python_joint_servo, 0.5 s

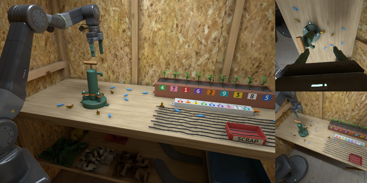R joints -26 43 34 -5 103 91, 650 195 1158, 3 -7 -100, 91 41 0, 83. Torso joints 412. Base. Camera 32 -677 1341, 69 62 -38, 67 -74 0
arm.servo_j([-0.453, 0.742, 0.600, -0.083, 1.800, 1.587])
arm.gripper.move(0.083)
torso.move(0.412)
base.move(0.000, 0.000, 0.000)

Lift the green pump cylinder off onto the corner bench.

arm.servo_j([-0.434, 0.534, 0.918, -0.006, 1.685, 1.542])
